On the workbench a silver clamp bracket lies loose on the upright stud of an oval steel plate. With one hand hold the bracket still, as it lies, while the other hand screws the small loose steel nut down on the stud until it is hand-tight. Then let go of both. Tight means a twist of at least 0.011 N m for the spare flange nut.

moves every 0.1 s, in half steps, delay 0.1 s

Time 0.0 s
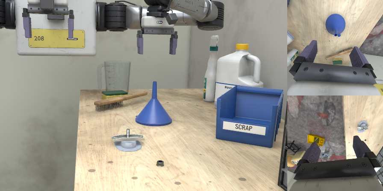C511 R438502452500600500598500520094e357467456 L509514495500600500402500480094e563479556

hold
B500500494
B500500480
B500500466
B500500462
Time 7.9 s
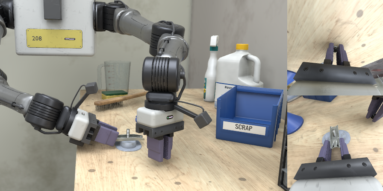C511 R482564436590539519520500402026e378532479 L509564407500600500426500433013e516503487

L475428540500496500500e555462529
L466440553e556466533
R500500500 L457460564502496501500
L454480572502496501500
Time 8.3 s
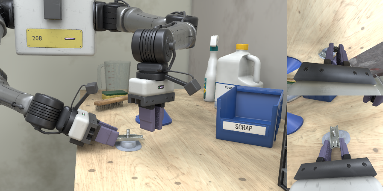C511 R482564436590539519520500402026e378532479 L503550416501600499427500432013e527495493

L452498576502496501500
L457516575501496503500
L463528565501496503500
L473536551500496500500
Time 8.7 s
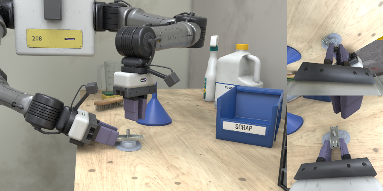C511 R482564436590539519520500402026e378532479 L493550431500600500429500429013e535495500

L485532533
L492526519
L497514507
L498506504
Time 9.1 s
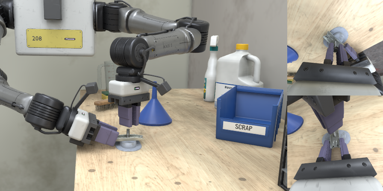C511 R482564436590539519520500402026e378532479 L490556438500600500430500428013e538498503

hold
hold
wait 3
L498504499
L496508498
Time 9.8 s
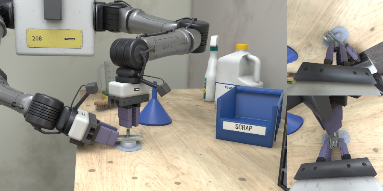C511 R482564436590539519520500402026e378532479 L490556438500600500430500428013e538499503

L496510498
L498508499
L500506500
L502506501500508500500
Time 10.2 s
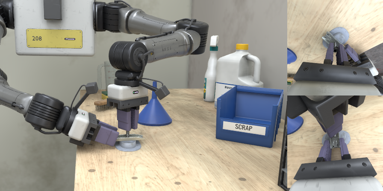C511 R482564436590539519520500402026e378532479 L490558438500600500430500428013e537499503

L502506501500546500500e499496497
L502506501500588500500
L502508501500612500500
L501508503500618500500e501492498
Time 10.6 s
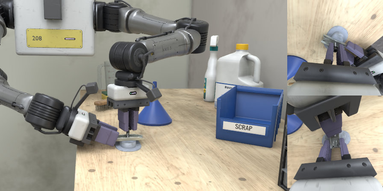C511 R482564436590539519520500402026e379532479 L490558438500600500407500463013e537499503

L501508503500618500500e501490498
L502508501500618500500e499494497
L502508501500618500500e499496497
L501508503500618500500e499496497
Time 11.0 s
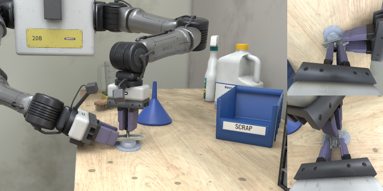C511 R482564436590539519520500402026e379532479 L490558437500600500410500544013e537497503

L501508503500616500500e499496497
L501508503500618500500e499496497
L501508503500618500500e499496497
L501508503500616500500
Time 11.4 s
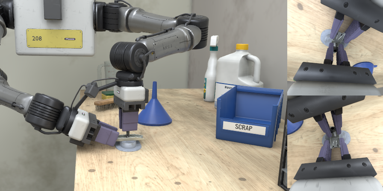C511 R482564436590539519520500402026e379532479 L490558437500600500473500596013e537495502

L501508503501618498500
L501508503501618498500
L501508503500618500500e499494497
L501508503500616500500e499492497
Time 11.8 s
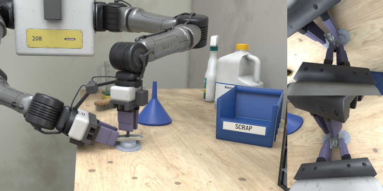C511 R482563436590539519520500402026e378532479 L490558437500600500553500585013e537495502

L501508503500618500500e499494497
L499508502500618500500
L499508502500618500500
L499508502500610500500
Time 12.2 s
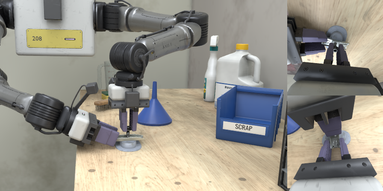C511 R482564436590539519520500402026e378532479 L490559437500600500599500517013e537493501

L499508502500572500500
hold
hold
hold
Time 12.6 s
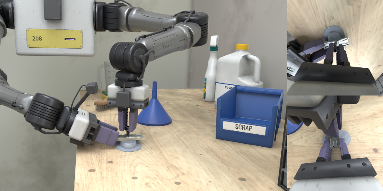C511 R482563436590539519520500402026e378532479 L490559437500600500597500476013e537493501

L499508502500500500510
L499508502500500500506
hold
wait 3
L503496499500476500500
